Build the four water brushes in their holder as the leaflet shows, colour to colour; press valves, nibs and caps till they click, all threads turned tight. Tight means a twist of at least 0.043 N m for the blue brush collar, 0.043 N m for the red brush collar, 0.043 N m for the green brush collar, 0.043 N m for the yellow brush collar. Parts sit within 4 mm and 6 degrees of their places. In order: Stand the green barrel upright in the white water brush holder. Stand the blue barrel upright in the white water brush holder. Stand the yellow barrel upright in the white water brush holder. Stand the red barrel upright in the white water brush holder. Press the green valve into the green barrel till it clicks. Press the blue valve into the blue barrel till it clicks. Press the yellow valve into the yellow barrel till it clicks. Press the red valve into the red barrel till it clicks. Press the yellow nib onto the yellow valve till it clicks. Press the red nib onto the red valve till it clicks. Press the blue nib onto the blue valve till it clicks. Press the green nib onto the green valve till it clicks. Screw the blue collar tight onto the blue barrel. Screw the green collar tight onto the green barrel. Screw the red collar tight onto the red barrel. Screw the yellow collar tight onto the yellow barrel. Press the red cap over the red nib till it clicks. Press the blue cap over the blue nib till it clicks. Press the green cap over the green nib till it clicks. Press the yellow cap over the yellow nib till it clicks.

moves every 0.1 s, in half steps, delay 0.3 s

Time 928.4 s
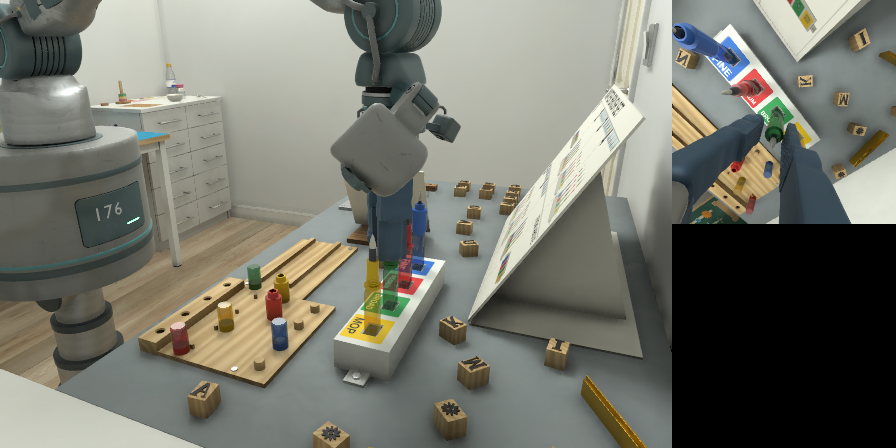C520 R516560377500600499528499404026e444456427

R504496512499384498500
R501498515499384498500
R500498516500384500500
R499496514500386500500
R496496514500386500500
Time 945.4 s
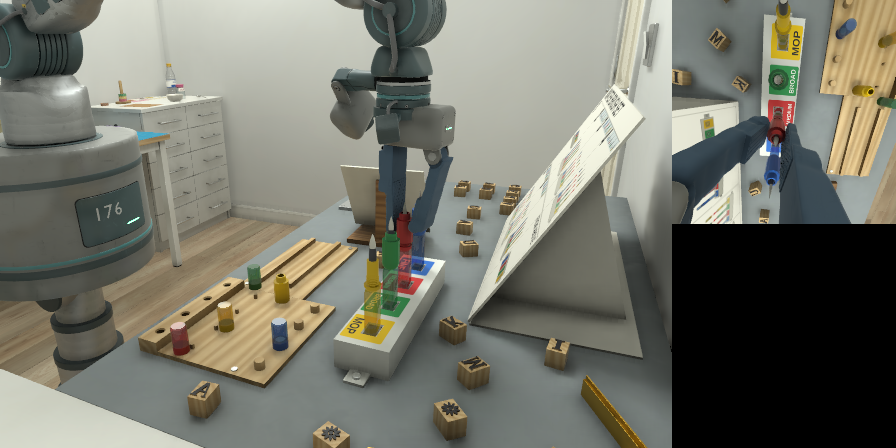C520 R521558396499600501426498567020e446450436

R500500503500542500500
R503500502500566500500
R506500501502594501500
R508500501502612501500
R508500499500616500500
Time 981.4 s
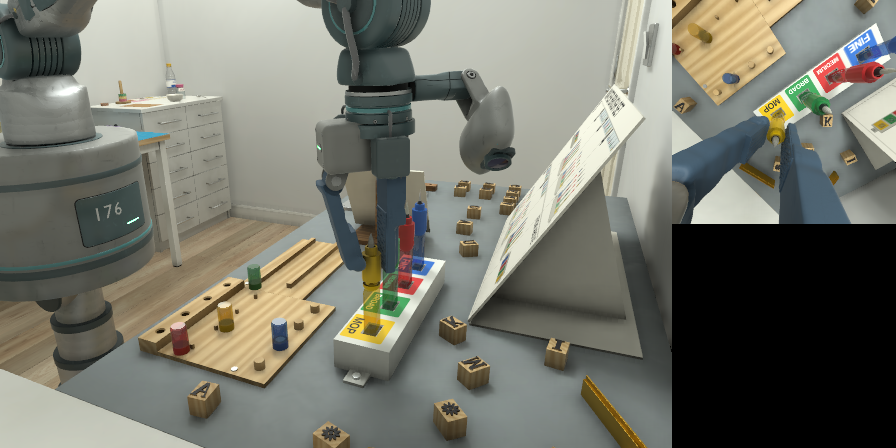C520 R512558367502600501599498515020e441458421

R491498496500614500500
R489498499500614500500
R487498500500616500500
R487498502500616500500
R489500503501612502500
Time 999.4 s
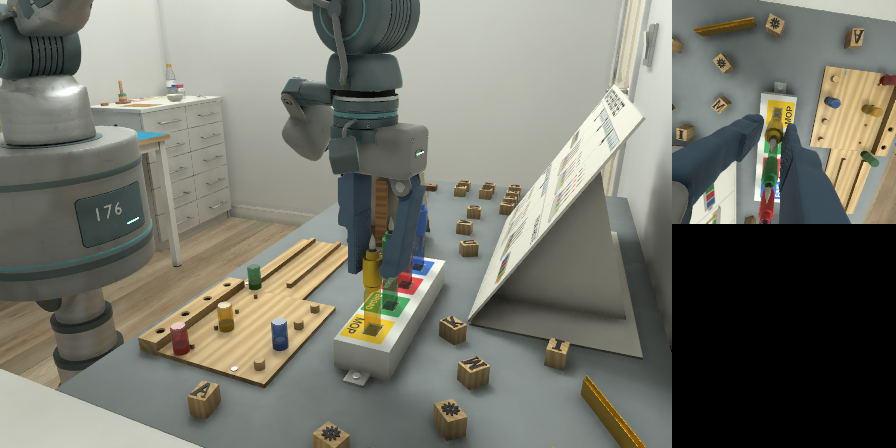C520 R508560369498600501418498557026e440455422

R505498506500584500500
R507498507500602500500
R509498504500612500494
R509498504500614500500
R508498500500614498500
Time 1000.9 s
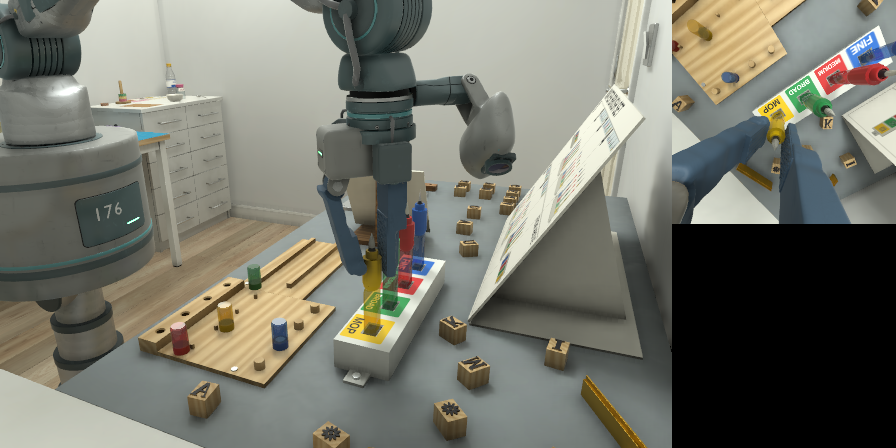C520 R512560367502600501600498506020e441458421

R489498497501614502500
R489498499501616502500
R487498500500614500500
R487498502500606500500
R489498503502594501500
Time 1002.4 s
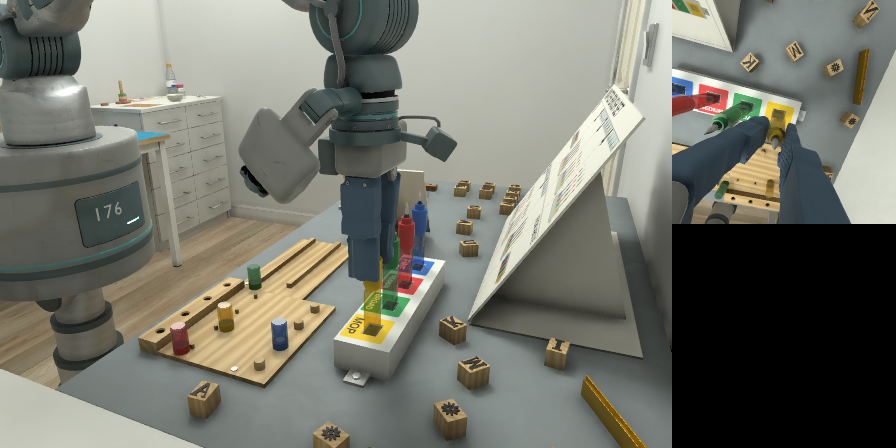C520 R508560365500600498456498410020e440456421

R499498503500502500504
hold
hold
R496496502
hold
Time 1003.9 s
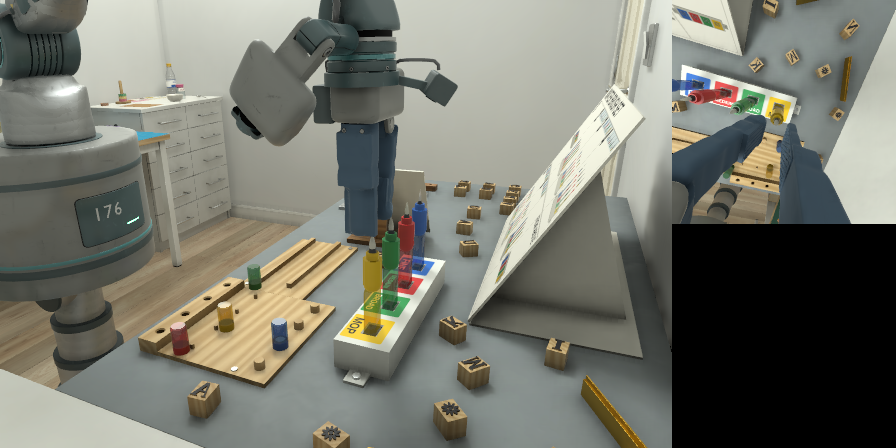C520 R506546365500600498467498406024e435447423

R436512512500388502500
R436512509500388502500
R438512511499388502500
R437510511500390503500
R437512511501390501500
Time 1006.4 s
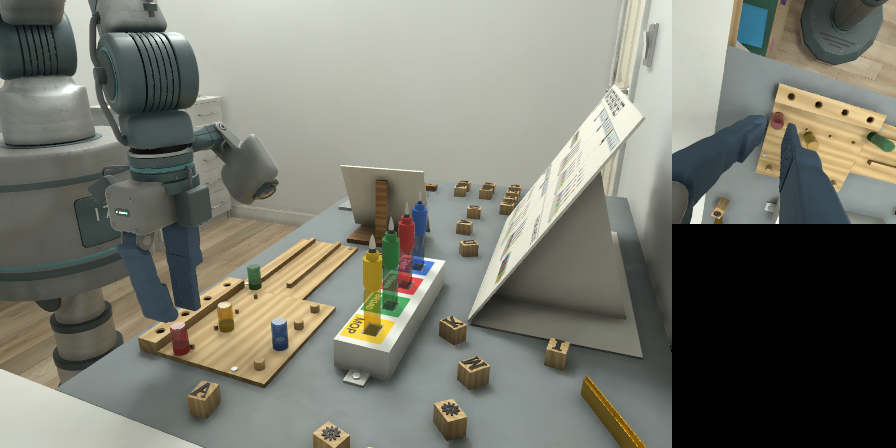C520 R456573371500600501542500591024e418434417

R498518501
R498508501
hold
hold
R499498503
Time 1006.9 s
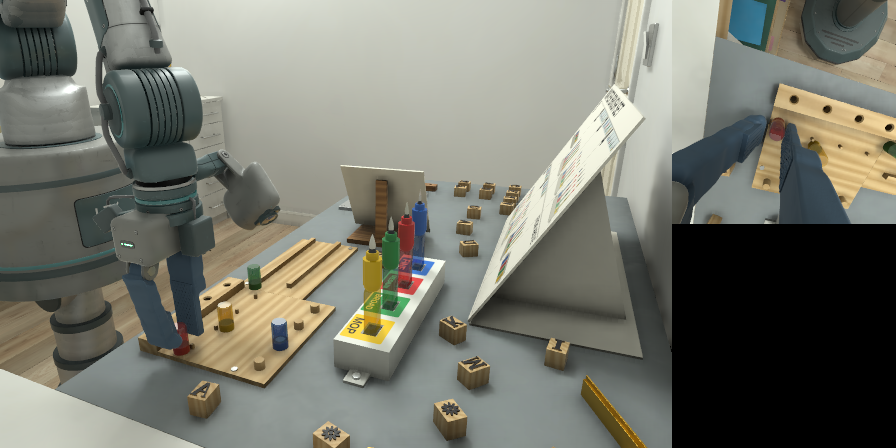C520 R456580371500600501542500591024e420438414

hold
hold
hold
R499496503499500498485
hold
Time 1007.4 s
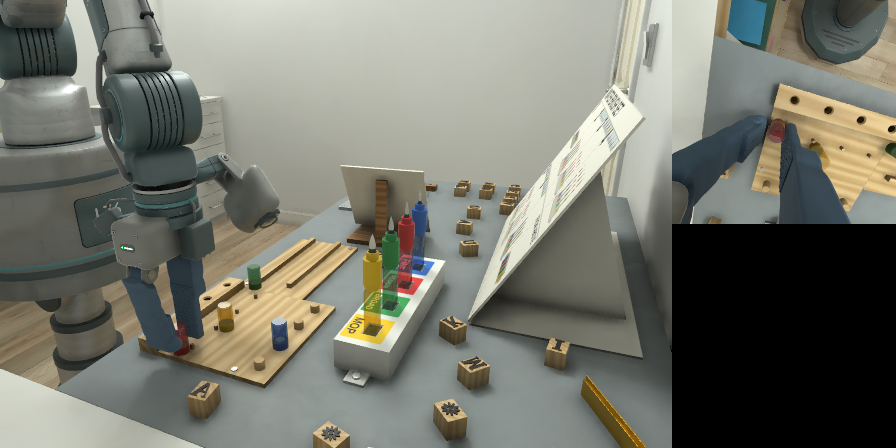C520 R456581371500600500542500591024e420439414

hold
hold
hold
hold
R498490501
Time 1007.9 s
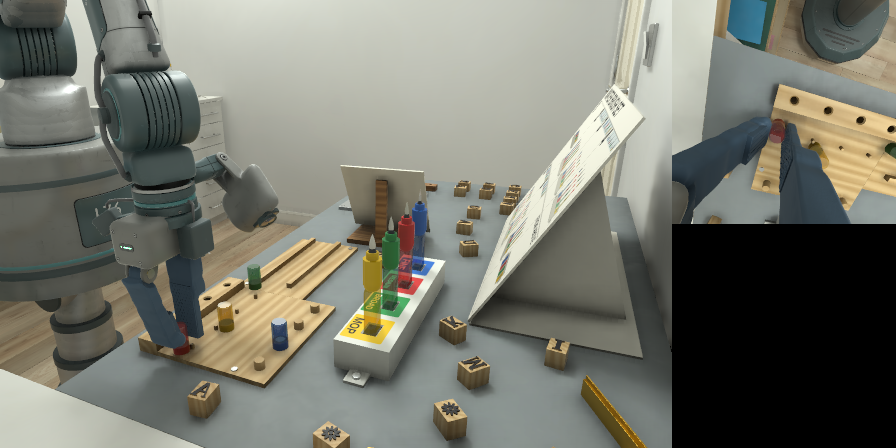C520 R456581371501600500542499591017e420438414

R498476501
R499450503
R500422504
R511400508
R527390516
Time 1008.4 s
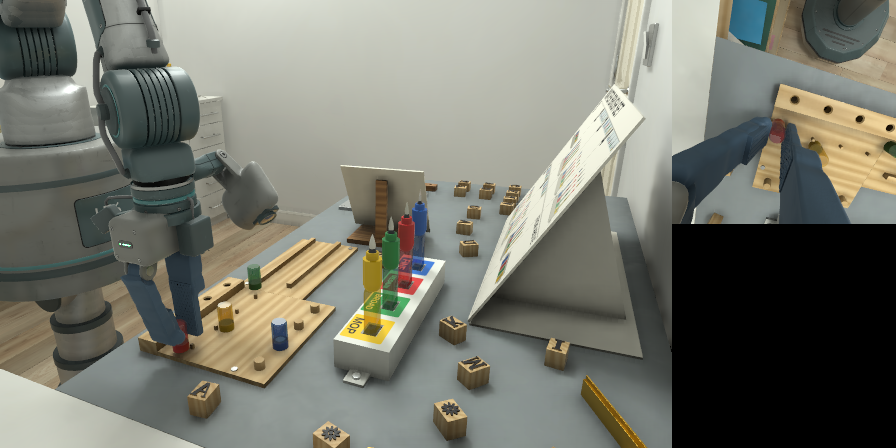C520 R456579371501600500542500591017e419437415

R556398524
R584414533503498501500
R601440541
R607464544
R607478545
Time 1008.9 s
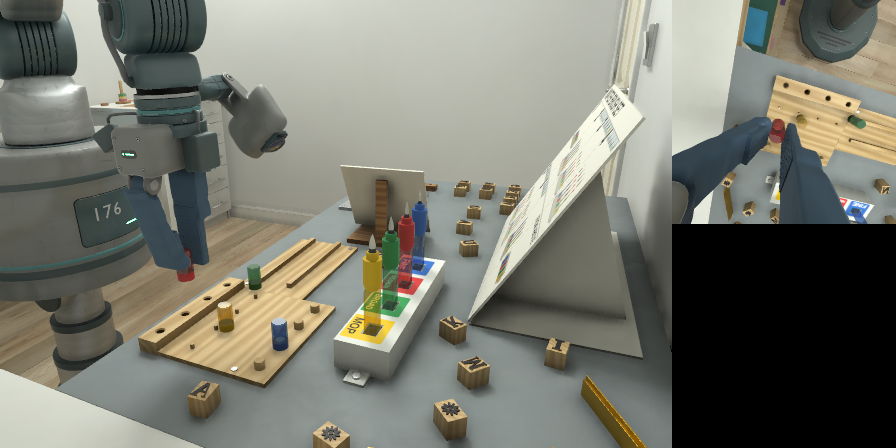C520 R462556373501600500542500591017e415425425

R606484543
R606482543501500497500
R606484543
R607482544
R608484544501500497500
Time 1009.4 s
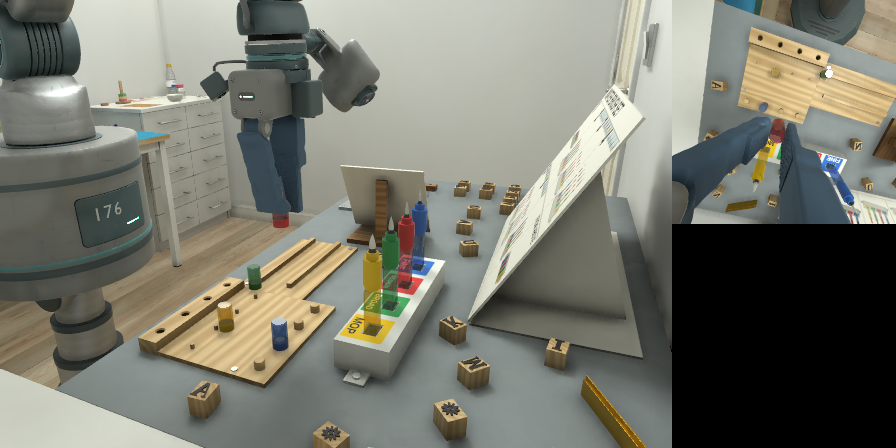C520 R492546384500600501541499591017e429430433

R597484540
R578488533
R551500522
R523520511502500499500
R506532504
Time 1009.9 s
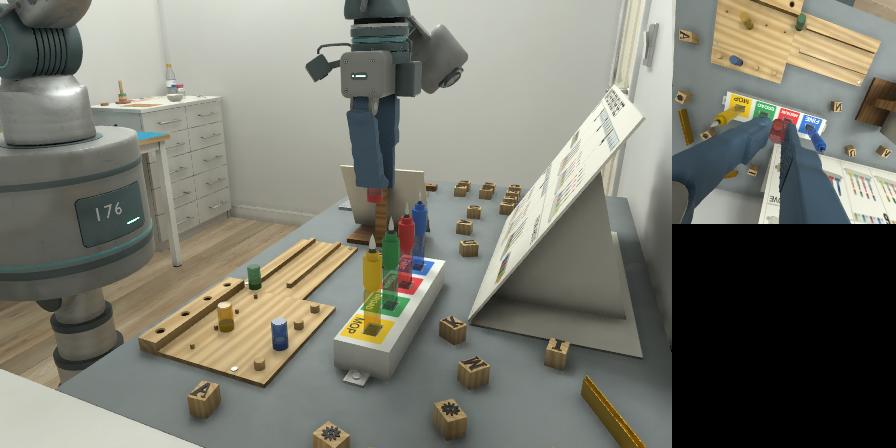C520 R516543393500600501541499591017e440440436

R500530500
R497518499
hold
R496498502
hold
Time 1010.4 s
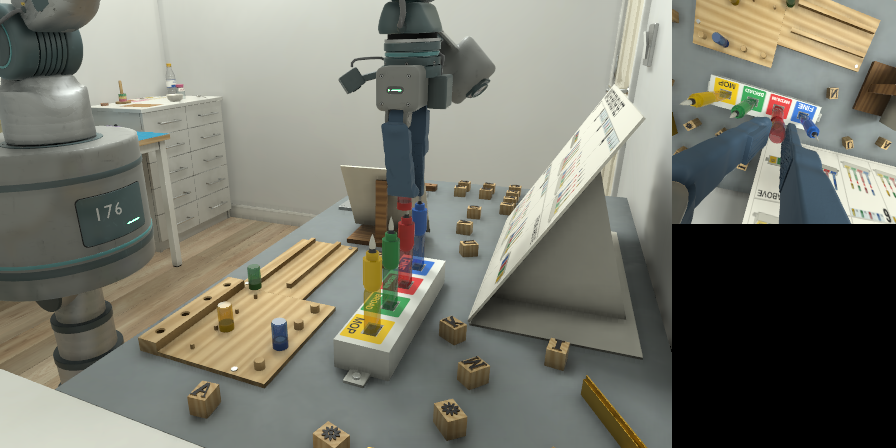C520 R524548396501600502541498591017e445447437

hold
R502498499
R504500498
R504506498
R500510500499500498500
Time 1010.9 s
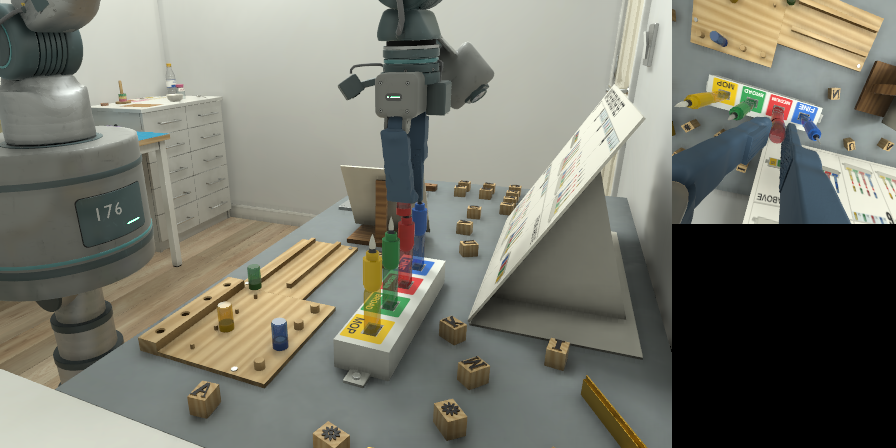C520 R523549396501600502541498591017e445448437

R498514501
R498512501
R498514501
R497518504
R497526504
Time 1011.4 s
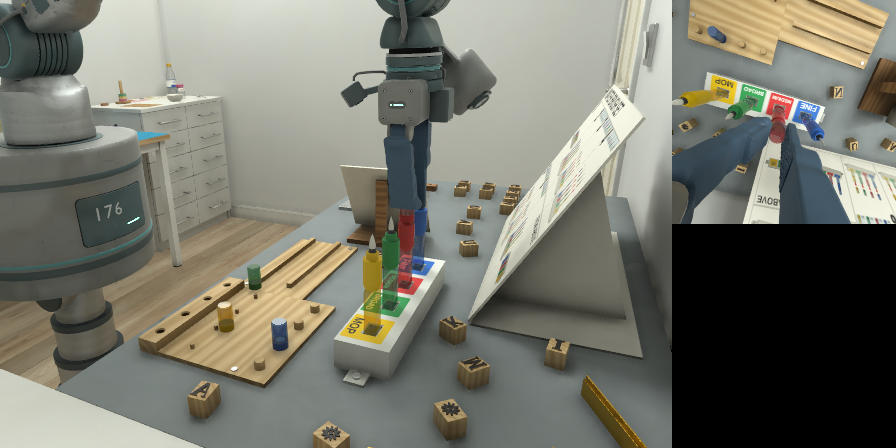C520 R524551395502600502541498591017e446449436

R498530501
R496532502
hold
R497524504
R497518504
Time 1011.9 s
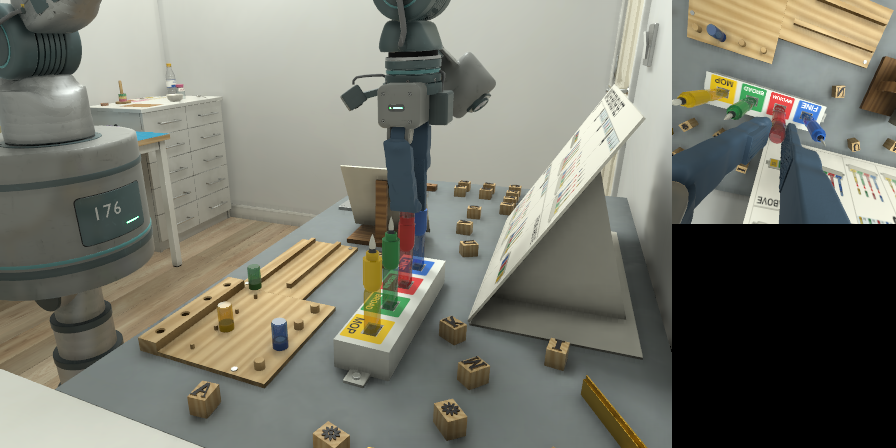C520 R525552395502600501542498591017e446450436

R495512504
R495508504
hold
hold
R496496502500500500500
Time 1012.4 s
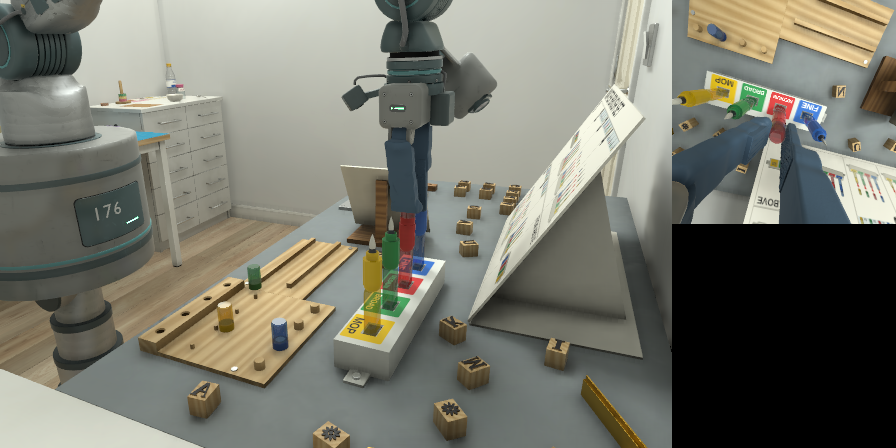C520 R525552395502600501541498591017e446450436

hold
hold
hold
R496496502500500500510
R498496501500500500506
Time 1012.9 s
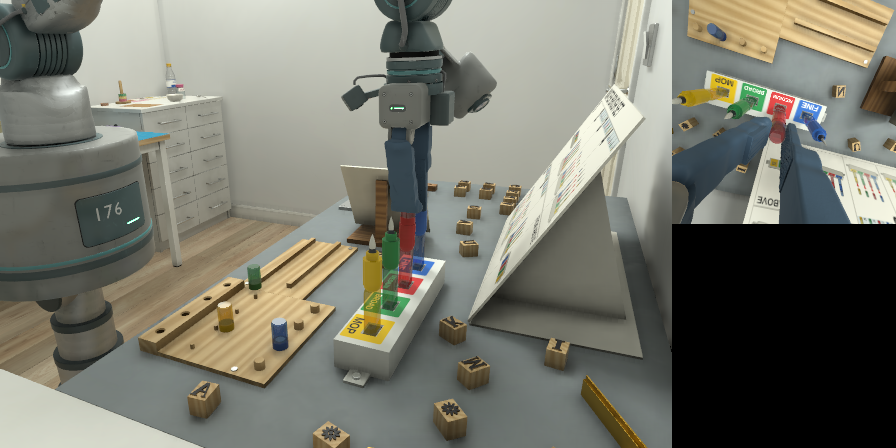C520 R525552395502600501541498591017e446449436

hold
hold
hold
R497488504
R496472506503500501500
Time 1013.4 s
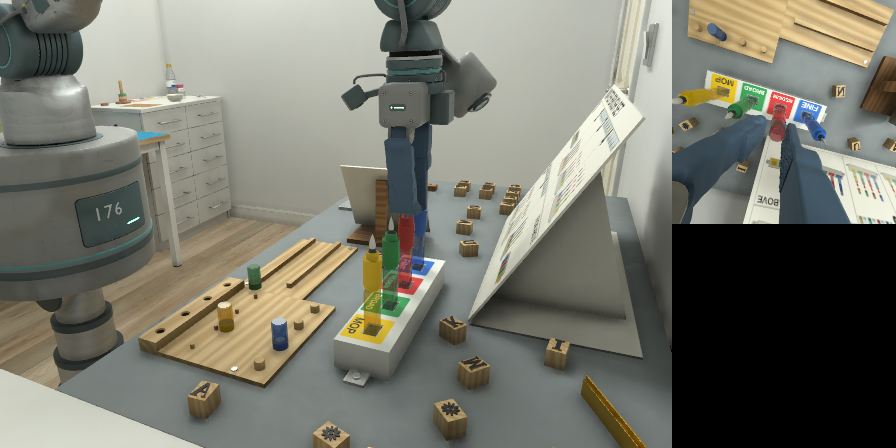C520 R525552395502600501541498591023e446449436

R490458503
R481456494
R454474478
R423500458498500501500
R400518442
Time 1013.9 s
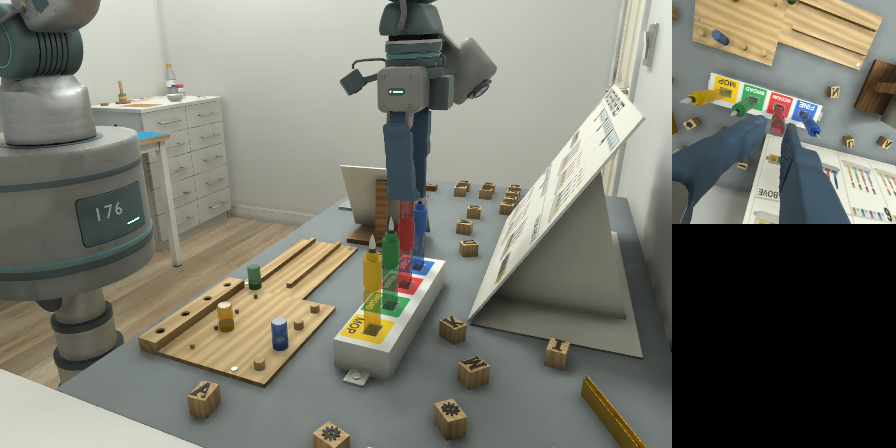C520 R524546395501600502541497591023e445447437

R391524438498500501500
R391534437498500501500
R392550439496500502500
R409574449
R433594461
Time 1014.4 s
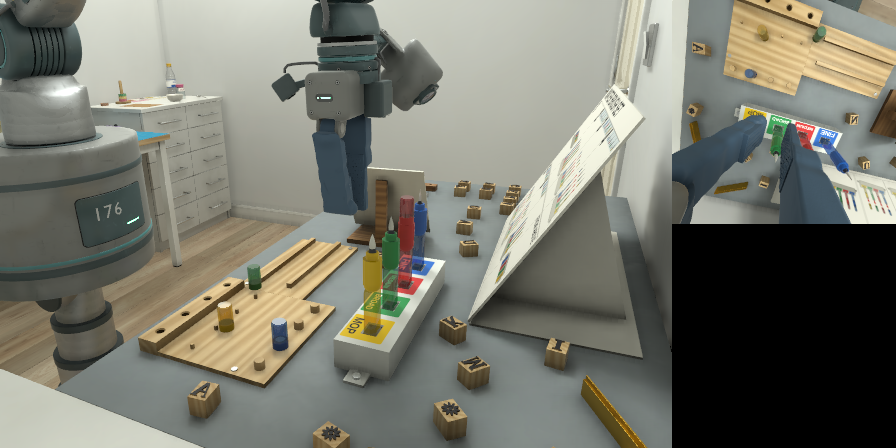C520 R502548383501600501541498591023e435437432

R461588479
R483562492
R496528502
R500508504
hold
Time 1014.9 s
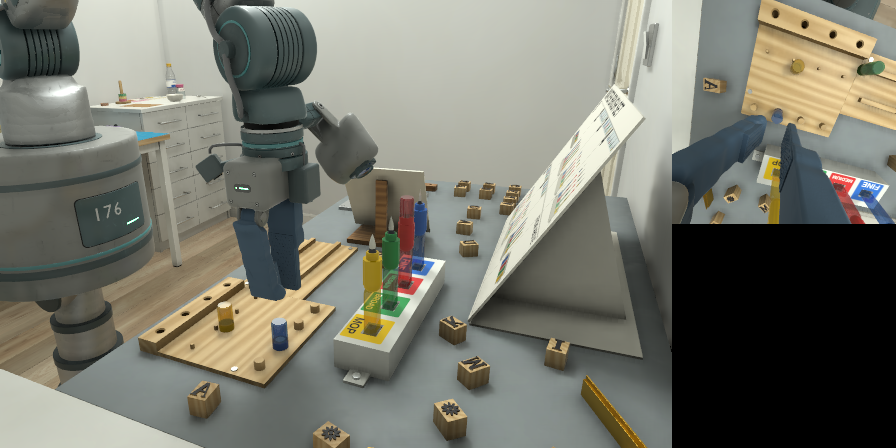C520 R485569373500600501541499591023e430442421

hold
R498504501
R500512500498502501500
R501524502
R501530502
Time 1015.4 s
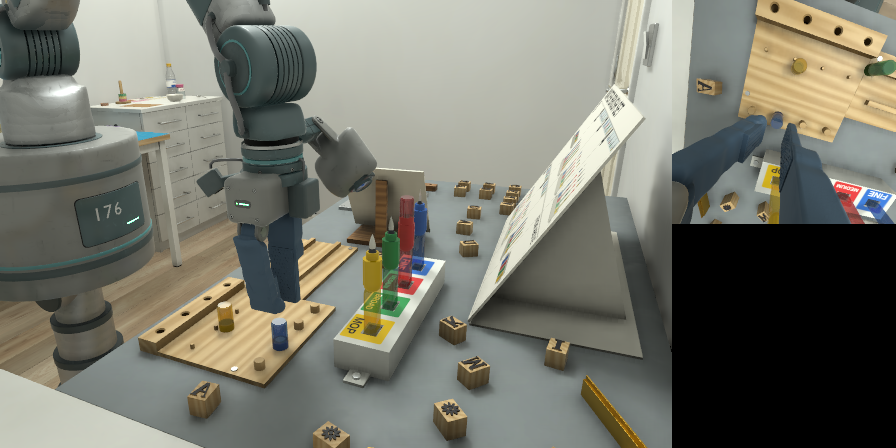C520 R485571373501600500541500591023e431443421

R499534503
R496530502
R498520501
R497508499
R498502501
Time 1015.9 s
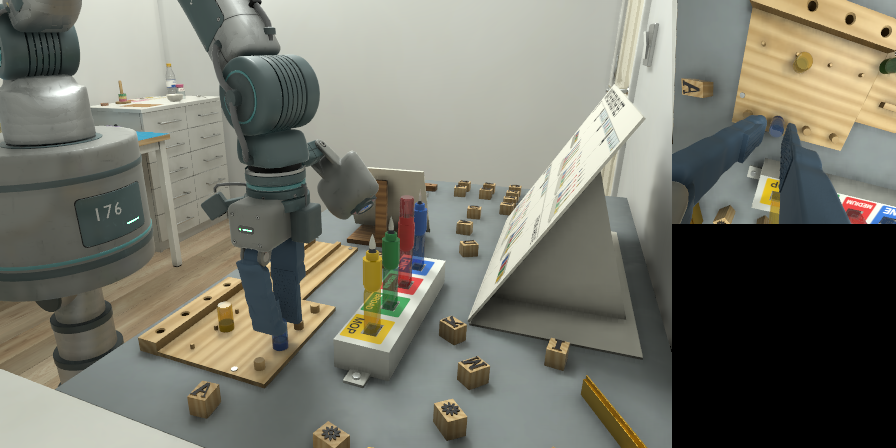C520 R485579373500600500542500591023e433448419

hold
hold
hold
R499496503500500500486
hold
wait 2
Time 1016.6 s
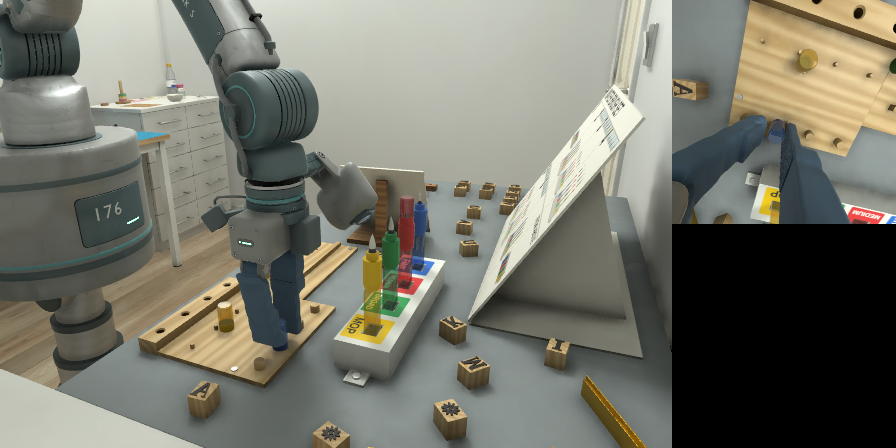C520 R485581372500600500542500591023e433449419

hold
hold
R499490503
R499476503
R499450503
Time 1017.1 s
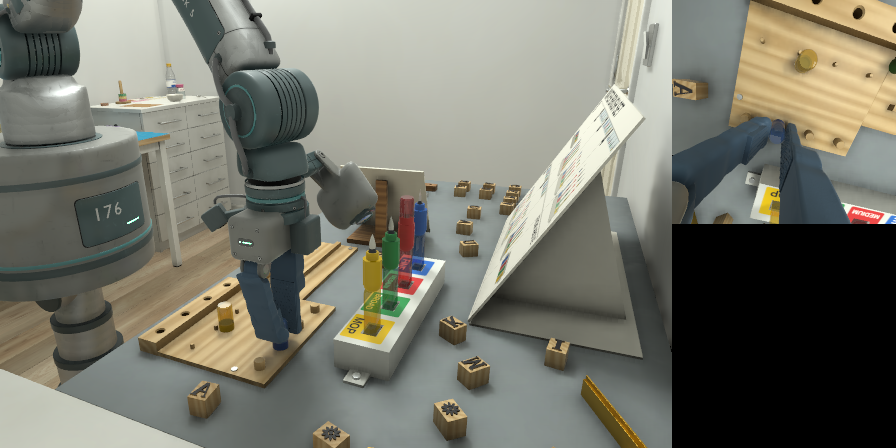C520 R485581372500600500542500591017e433449418

R499422503
R507400510
R522392523
R544396541
R568408559503498501500
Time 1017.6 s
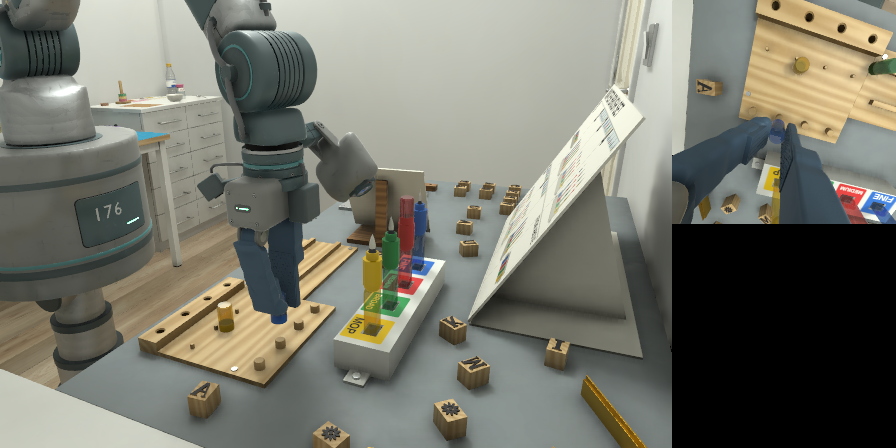C520 R485567373500600499542500591017e430441422

R581432570
R588458574502500499500
R588476574
R586480575501500497500
R586480574
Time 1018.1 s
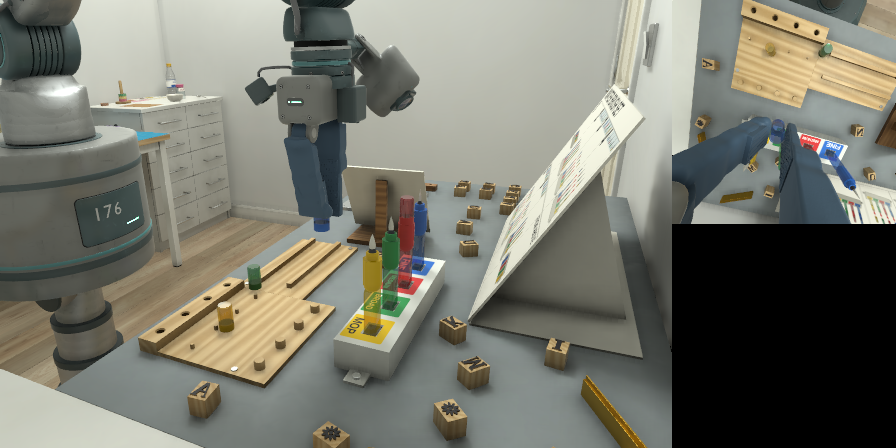C520 R502547386500600500542500591017e433435433

R586480574504500498500
R577484568
R563488556
R541500538
R520520517
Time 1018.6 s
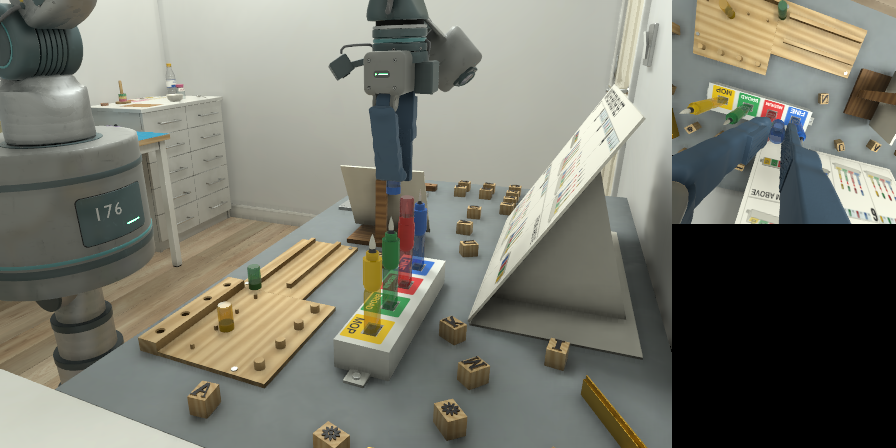C520 R525543405500600502542499591017e444442442

R504532503
R497530499
R498516501
R496504502
hold
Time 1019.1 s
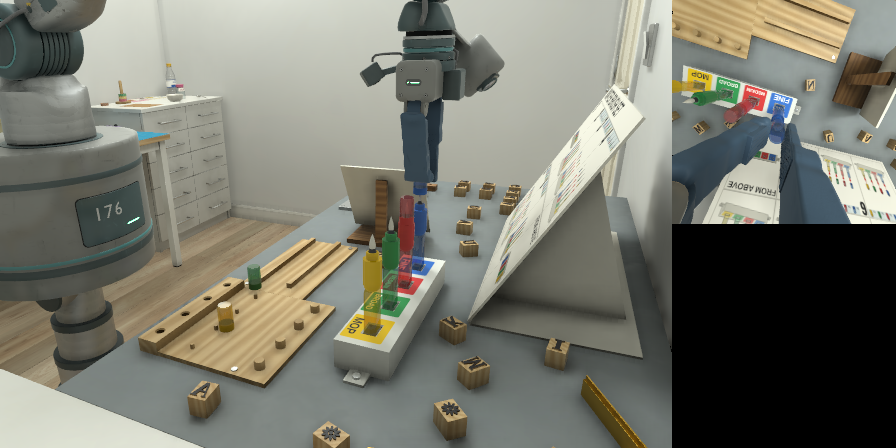C520 R530547409500600502542498591017e448447444

hold
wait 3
R497498499
hold
R497498499
hold
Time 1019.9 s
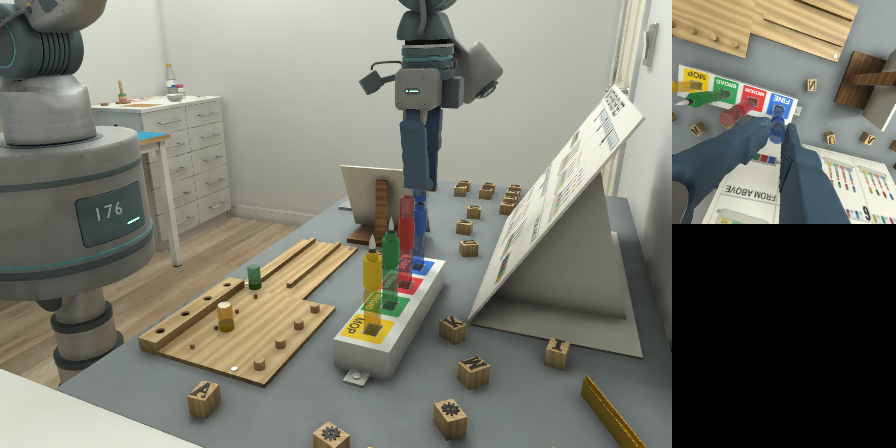C520 R530549409501600502542498591017e448448443

hold
R498498501499500498500
R498500501
R498504501497500499500
R498510501
R498514501
R497514499
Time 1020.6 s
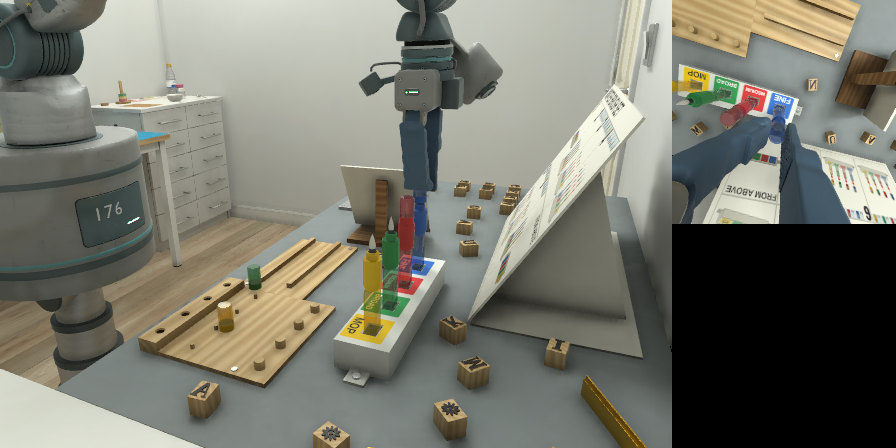C520 R530549409501600501542498591017e448448443

R497514499
R496518502
R496524502
R498530501
R498532501
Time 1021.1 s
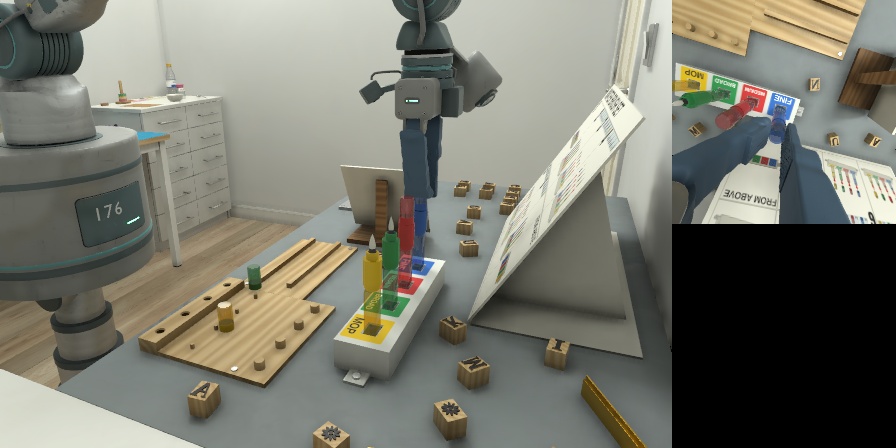C520 R530551409502600500542499591017e449449443

hold
R496520500
R494512501
R494506501
R495502503
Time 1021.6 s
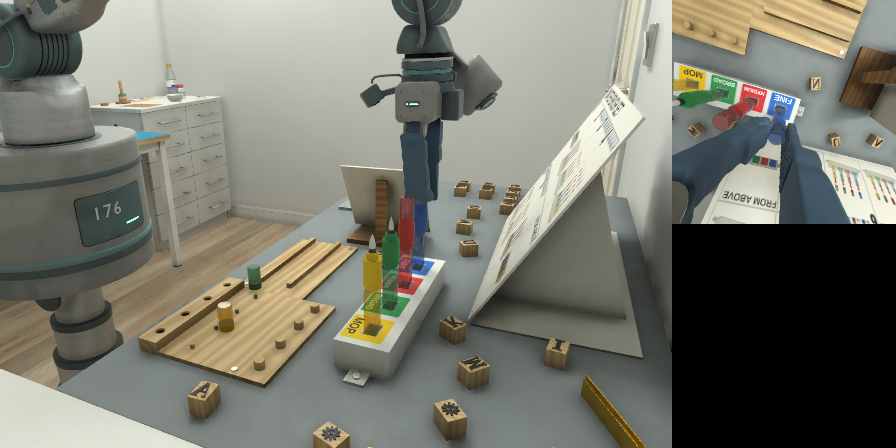C520 R531553409502600500542500591017e450450443

hold
hold
R496496502500500500500
hold
hold
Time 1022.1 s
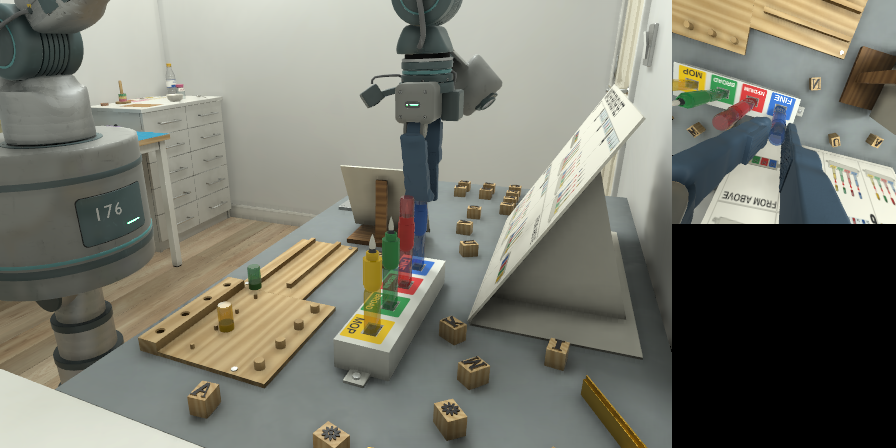C520 R531553409502600500542499591017e449449443

hold
R497496499500500500510
R498496501500500500506
hold
R496498502
hold
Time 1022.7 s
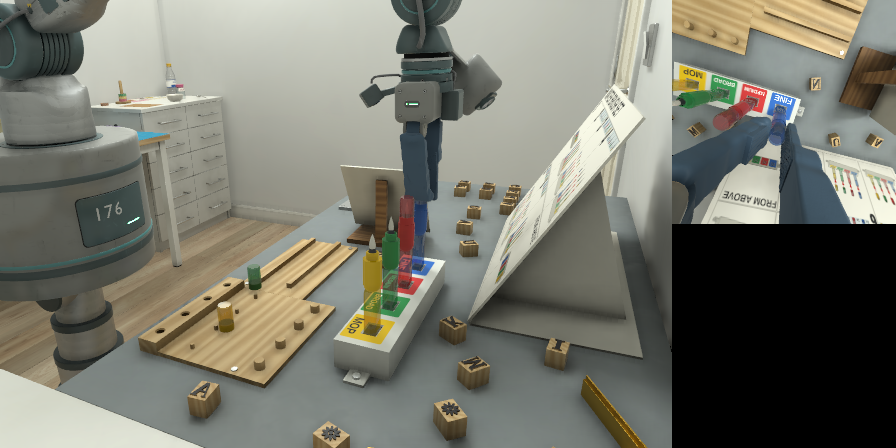C520 R531552409502600500542499591017e449449443

R496484502
R497464504502500499500
R487456504
R470464503
R439486503
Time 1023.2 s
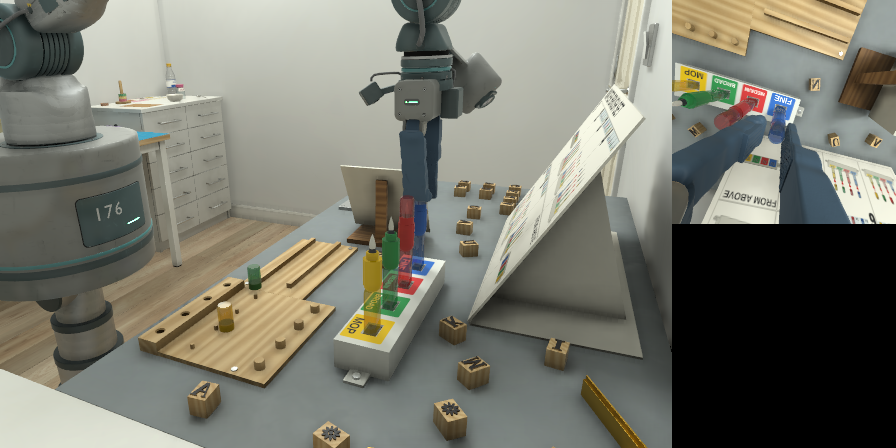C520 R530551409502600500542499591023e449448444

R408508503499500503500
R385522501
R378526501
R377526502
R377526502
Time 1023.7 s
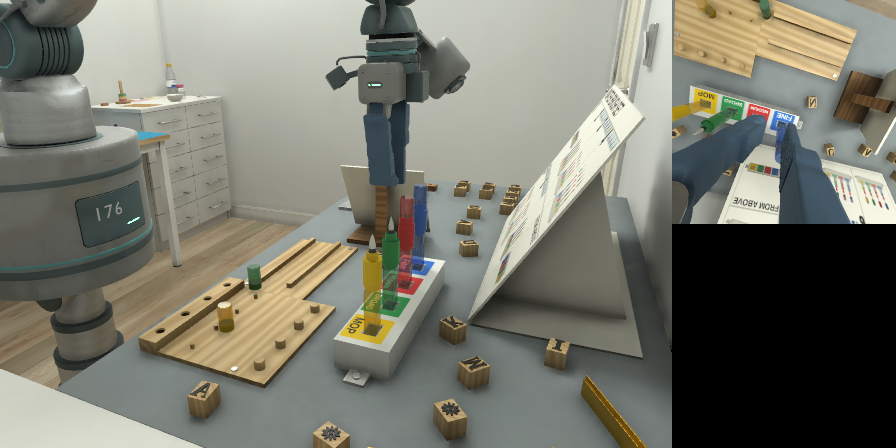C520 R513548410501600500542499591023e439433445

R378528501
R379532503499500503500
R394550502
R417572502
R450576502
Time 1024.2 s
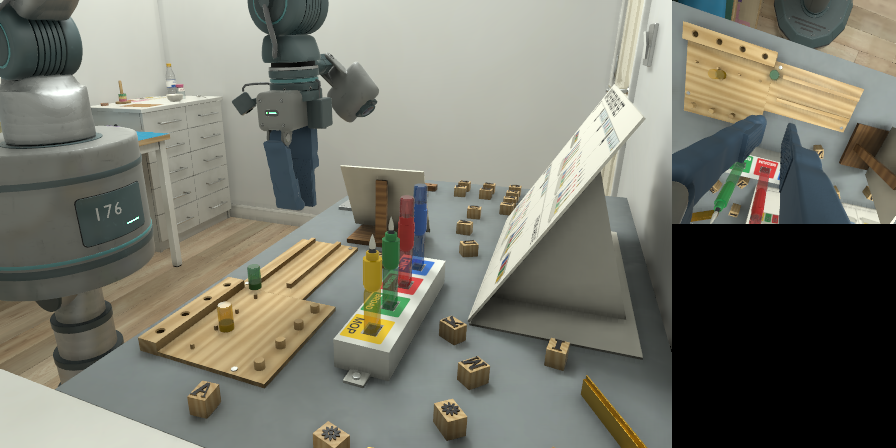C520 R486555410502600500541499591023e428423444

R479558501
R495530503
hold
hold
hold
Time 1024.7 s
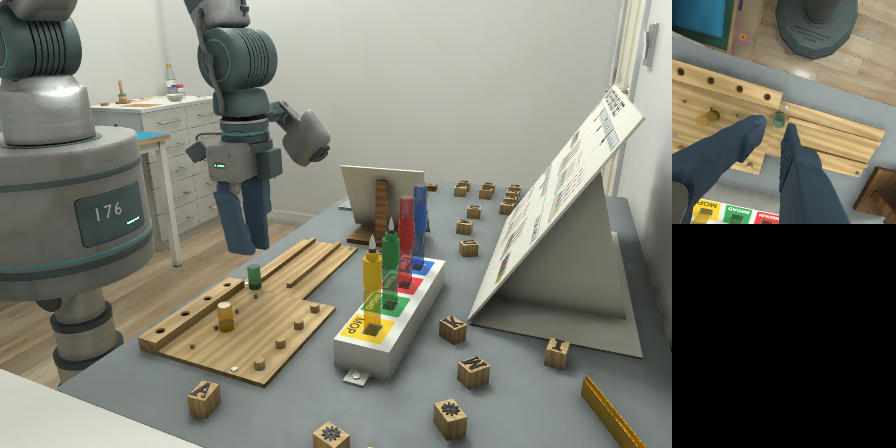C520 R471571410500600500541499591023e427426438

hold
hold
hold
R501498502
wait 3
R499504503
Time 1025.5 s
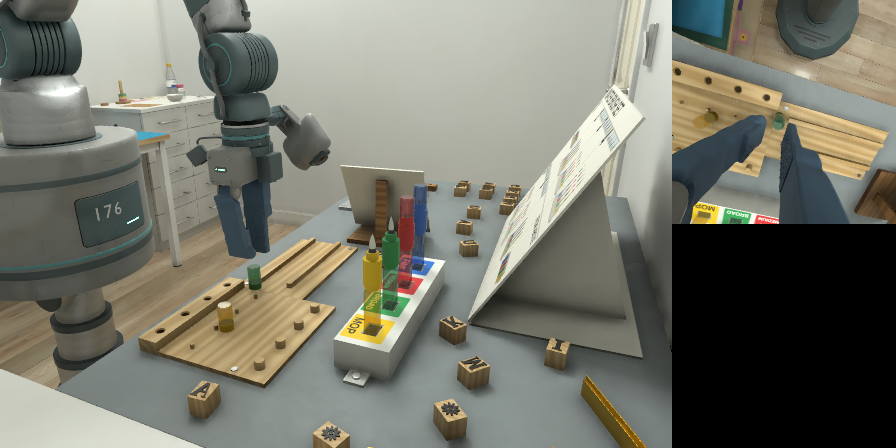C520 R471571411500600500541500591023e428426439

R500512504498500501500
R502524504
R501530502
R498534501
R497530499
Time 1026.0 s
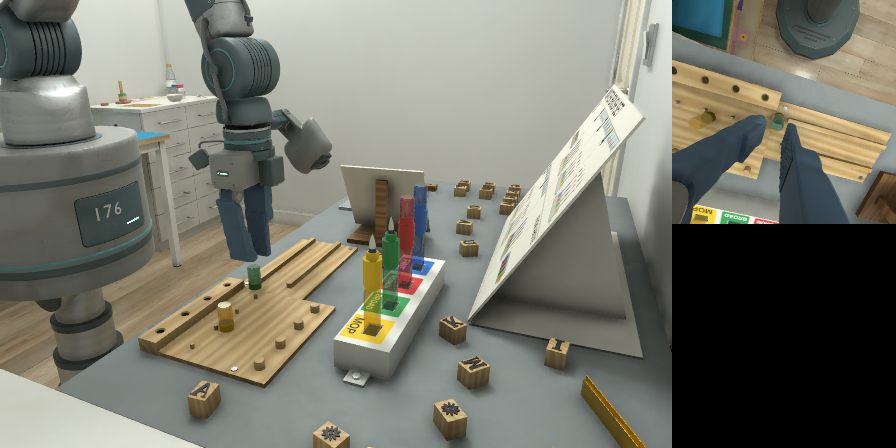C520 R471573411500600500541500591023e429427438

R497520499
R497508499
hold
hold
hold
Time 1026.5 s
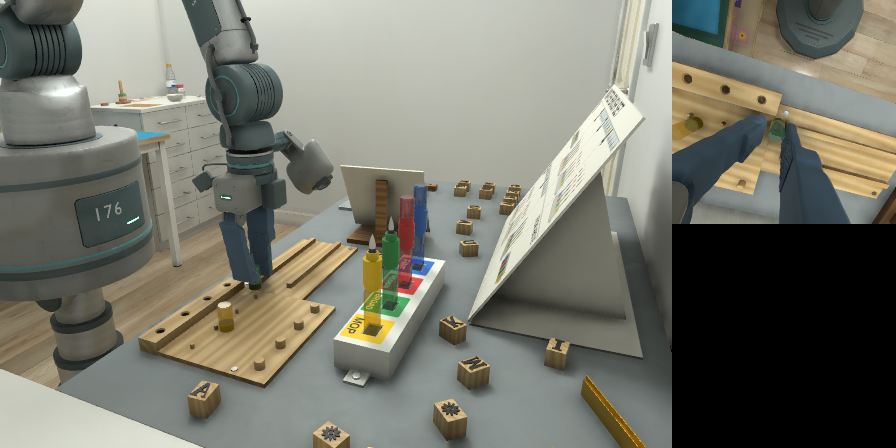C520 R471580411500600500541500591023e432432436

R499498503500500500485
hold
hold
hold
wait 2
R498488501
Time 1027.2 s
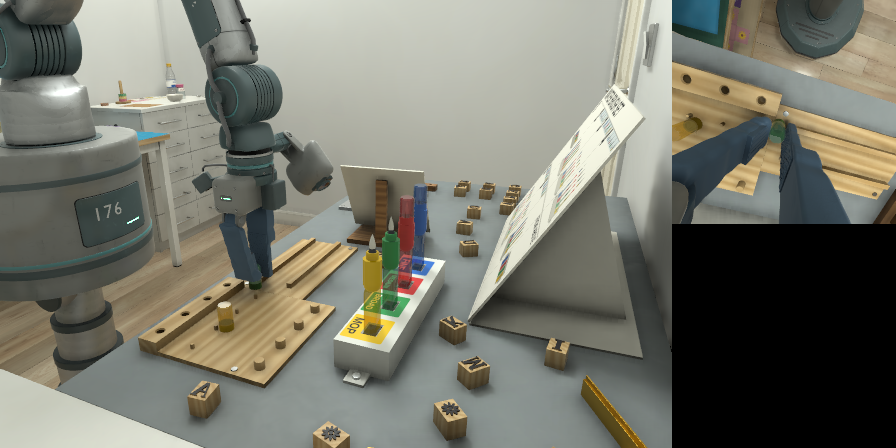C520 R471581411500600500541500591017e433432436

R498472501
R498444501
R500414500
R512392492
R536382479
R564394462503500501500
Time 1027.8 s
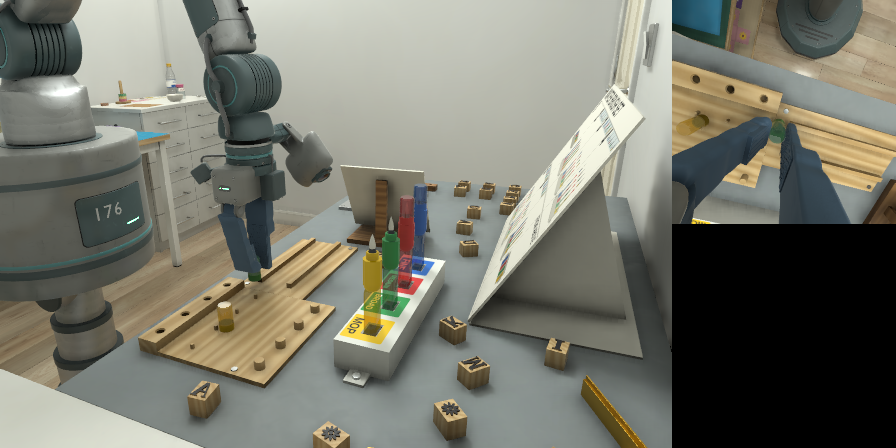C520 R471575410500600500541500591017e430429437

R588416446
R601444438502500499500
R604464435
R603476438501500497500
R603478438
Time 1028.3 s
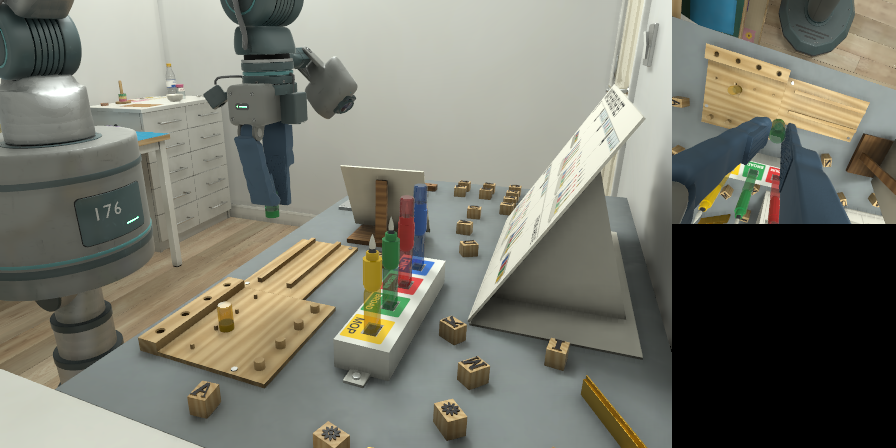C520 R483550403500600500541500591017e424421441

R596480441501500497500
R586484447
R562498463
R531518482
R507530496
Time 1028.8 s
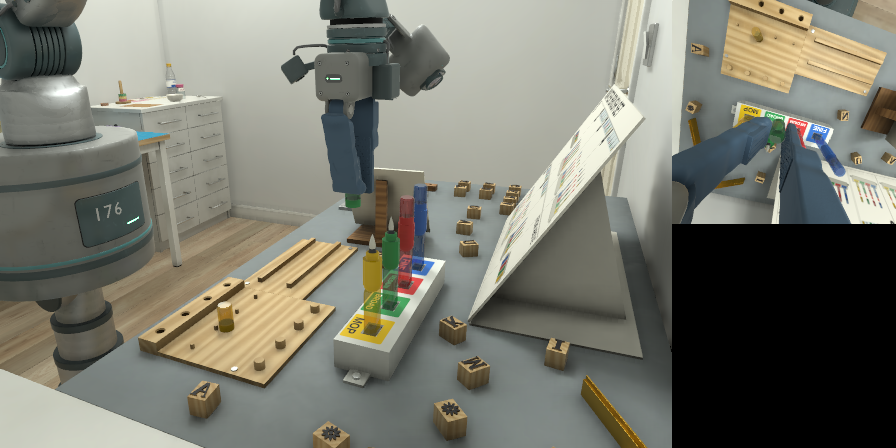C520 R512542385500600502542498591017e439443431

R499528503
R499518503
R499508503
hold
hold
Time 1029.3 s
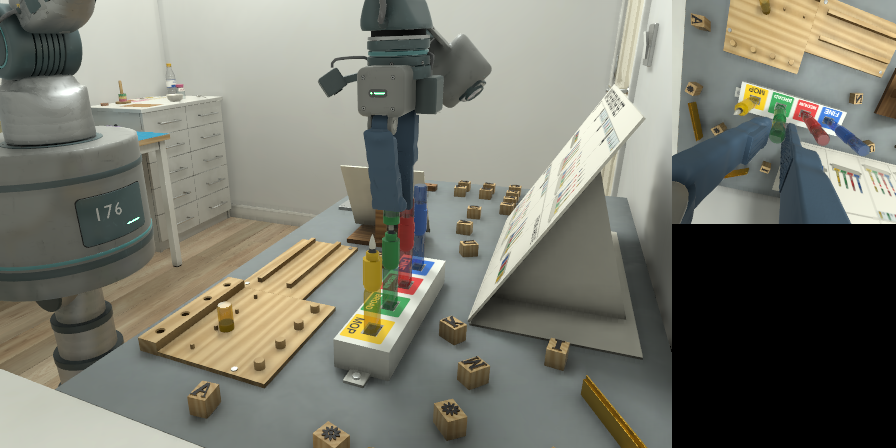C520 R518548381501600502542498591017e442450429

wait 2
R497498504501500497500
R496500504503500496500
R496504504
R498508501
R499510503
